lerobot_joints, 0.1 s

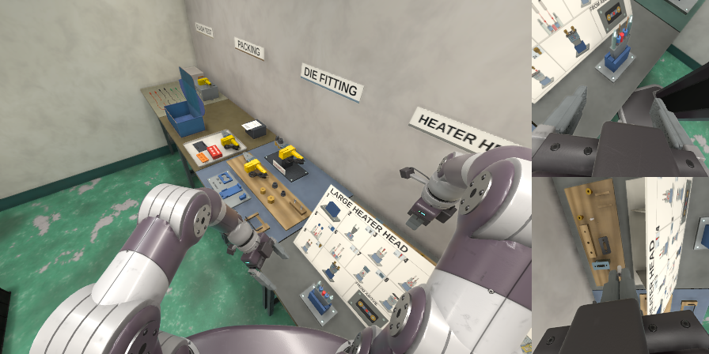R joints 34 7 19 98 0 47 108, 388 -413 307, 12 -9 -99, -61 78 -14, 5. L joints -14 6 66 82 58 54 -147, 317 -32 151, -29 -63 -72, -91 42 0, 94. Torso joints 743. Base. Camera 25 0 824, 73 1 -69, 1 -100 0
{"right_j1.pos": 34.1, "right_j2.pos": 6.9, "right_j3.pos": 18.7, "right_j4.pos": 98.5, "right_j5.pos": -0.4, "right_j6.pos": 47.4, "right_j7.pos": 108.0, "right_grip.pos": 6, "left_j1.pos": -13.9, "left_j2.pos": 6.4, "left_j3.pos": 65.6, "left_j4.pos": 81.8, "left_j5.pos": 57.6, "left_j6.pos": 53.9, "left_j7.pos": -147.5, "left_grip.pos": 100, "t1.pos": 742.7, "forward.pos": 0.0, "left.pos": 0.0, "turn_left.pos": 0.0}

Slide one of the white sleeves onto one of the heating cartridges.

{"right_j1.pos": 30.3, "right_j2.pos": -0.6, "right_j3.pos": 19.8, "right_j4.pos": 106.1, "right_j5.pos": -0.3, "right_j6.pos": 47.6, "right_j7.pos": 112.2, "right_grip.pos": 6, "left_j1.pos": -13.9, "left_j2.pos": 6.4, "left_j3.pos": 65.6, "left_j4.pos": 81.8, "left_j5.pos": 57.6, "left_j6.pos": 53.9, "left_j7.pos": -147.5, "left_grip.pos": 100, "t1.pos": 742.6, "forward.pos": 0.0, "left.pos": 0.1, "turn_left.pos": 0.0}
